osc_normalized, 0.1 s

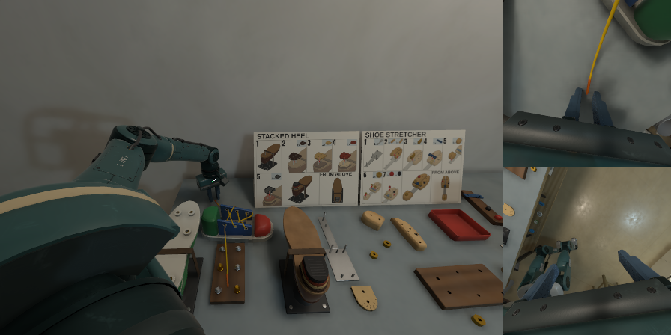R 268 -398 400, 0 0 -100, 0 -100 0, 110. L 434 590 18, -1 1 -100, -96 28 1, 20. Base. Head 43 34. Camera 94 60 587, 60 56 -56, 68 -73 0

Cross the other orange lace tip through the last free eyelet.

[0.000, 0.000, 0.000, 0.000, 0.000, 0.000, -1.00, -0.003, -0.001, 0.094, 0.000, 0.000, 0.000, 0.52, 0.000, 0.000, 0.000, 0.000, 0.000]
